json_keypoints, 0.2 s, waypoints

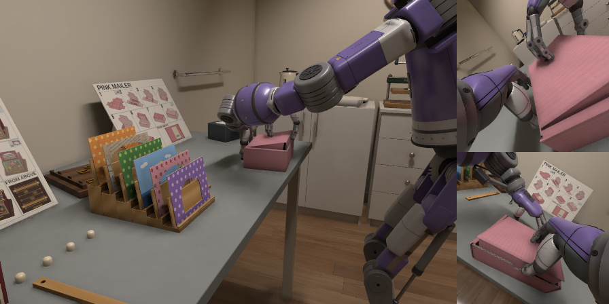R 421 24 895, 8 17 -98, 99 12 10, 62, tips 15 8 124, 21 81 125, 4 89 125, -12 85 122. L 536 69 843, 3 -26 -97, -10 96 -26, 82, tips 15 2 124, 21 -95 125, 4 -95 125, -12 -96 121. Base. Camera 169 1139 1146, 36 -89 -27, -93 -38 0
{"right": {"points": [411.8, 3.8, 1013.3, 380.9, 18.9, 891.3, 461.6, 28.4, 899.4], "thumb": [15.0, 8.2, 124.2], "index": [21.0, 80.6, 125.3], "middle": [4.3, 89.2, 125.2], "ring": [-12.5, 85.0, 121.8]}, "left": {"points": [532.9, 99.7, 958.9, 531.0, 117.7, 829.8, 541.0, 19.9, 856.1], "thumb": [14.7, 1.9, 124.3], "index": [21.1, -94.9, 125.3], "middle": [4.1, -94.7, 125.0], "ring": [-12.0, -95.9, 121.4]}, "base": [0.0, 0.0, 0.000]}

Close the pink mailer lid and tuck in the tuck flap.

{"right": {"points": [421.5, 2.6, 1006.4, 369.2, 18.5, 891.5, 453.4, 28.3, 885.9], "thumb": [15.5, 5.1, 124.2], "index": [21.0, 84.2, 125.3], "middle": [4.3, 86.8, 125.2], "ring": [-12.5, 84.7, 121.8]}, "left": {"points": [532.7, 99.6, 958.8, 531.0, 117.6, 829.7, 540.8, 19.9, 856.0], "thumb": [14.6, 2.1, 124.2], "index": [20.8, -94.4, 125.3], "middle": [4.1, -94.9, 125.0], "ring": [-12.0, -96.1, 121.3]}, "base": [0.0, 0.1, 0.000]}
